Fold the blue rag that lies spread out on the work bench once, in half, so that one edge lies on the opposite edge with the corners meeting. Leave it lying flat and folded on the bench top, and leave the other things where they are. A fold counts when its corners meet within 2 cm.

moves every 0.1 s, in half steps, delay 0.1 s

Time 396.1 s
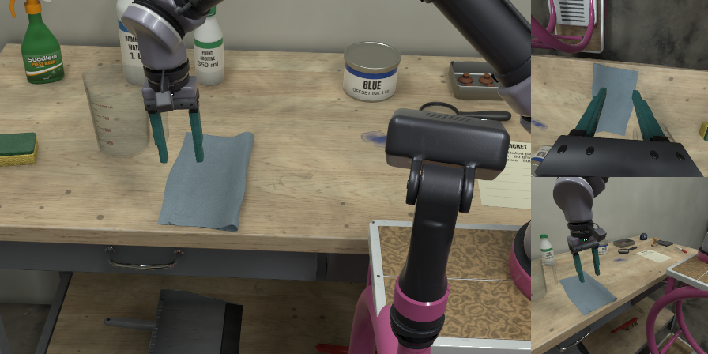C538 R469693513508600500400508505048e539578480

R505492498498500499503
hold
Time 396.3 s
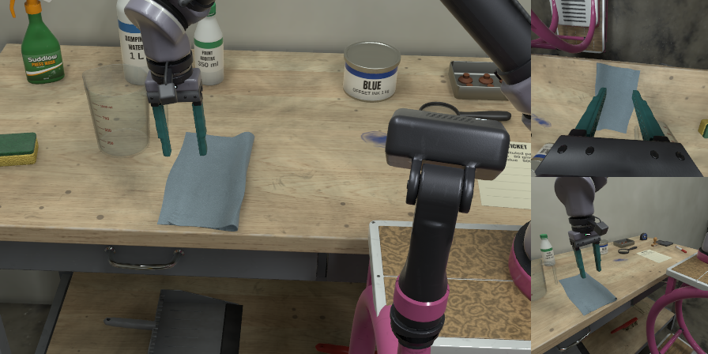C538 R469692513509600500400509505048e540578480

R500498500500500500500
hold
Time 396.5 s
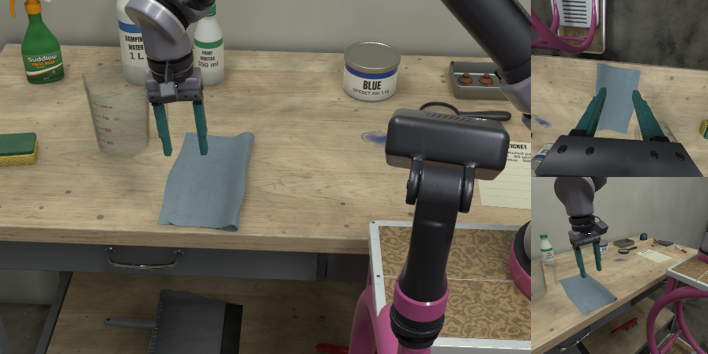C538 R469692513509600499401509505050e540578480

hold
hold
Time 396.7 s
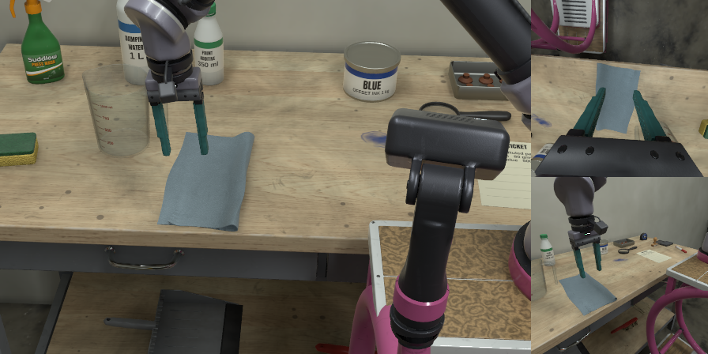C538 R469692513509600499401509505051e540578480

R497510507500500500497
R491524520
R483542532501500503500
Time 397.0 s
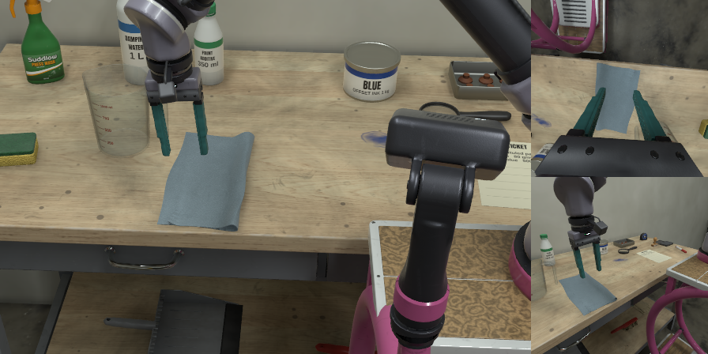C538 R469694515509600499401509505051e538580481

R478556538501500507483
R480568539500500509500
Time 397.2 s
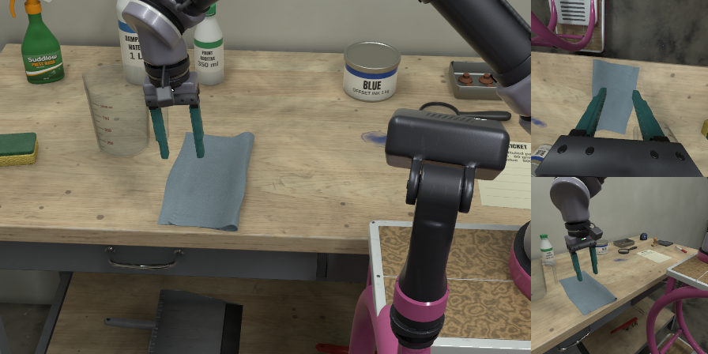C538 R466699518508600499400508505034e535584484

R481576535501500507500
R486578525502500505500
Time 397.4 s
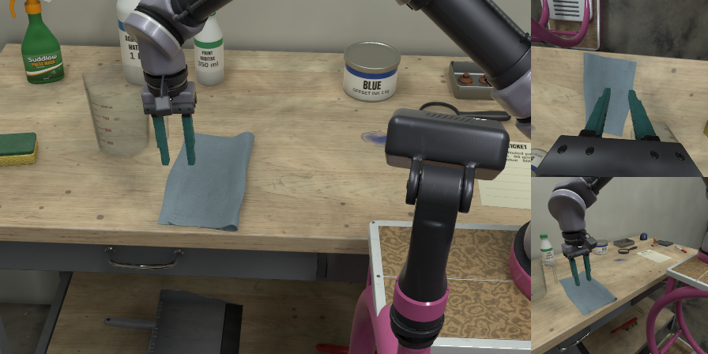C538 R464707523505600499400505505032e532590488

R492576516502500505500
R497560507
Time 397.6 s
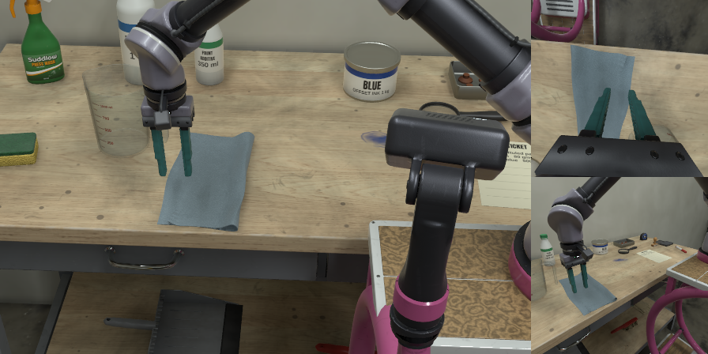C538 R463716525503600500400503505032e529594490

R498540504
R500520500
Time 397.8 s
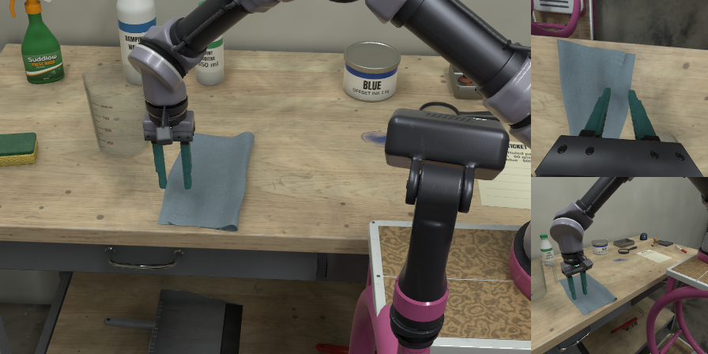C538 R462723526502600500400502505032e528597491

hold
hold
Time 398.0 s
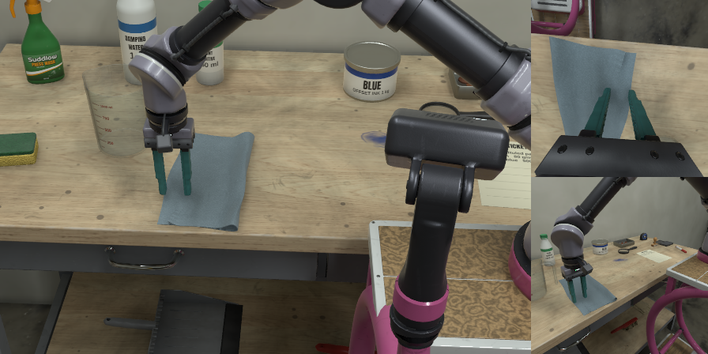C538 R462724526502600500400502505032e527598492

hold
hold
hold
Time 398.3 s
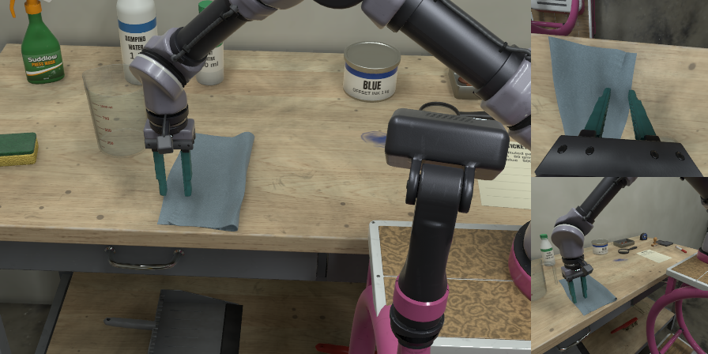C538 R462724526502600500400502505032e527598492

R505504498
R507510499
R505510498
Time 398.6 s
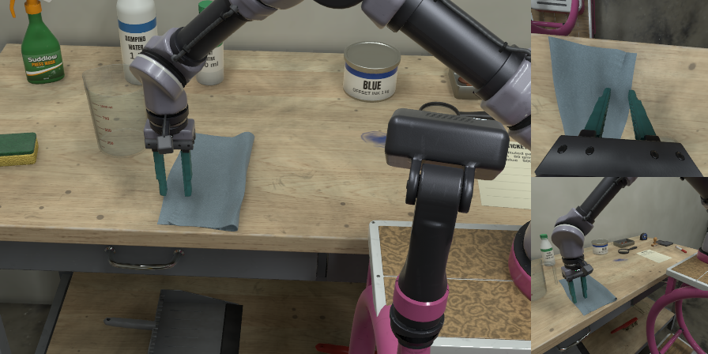C538 R463725526502600500400502505032e527598492

R504504497
R503502499
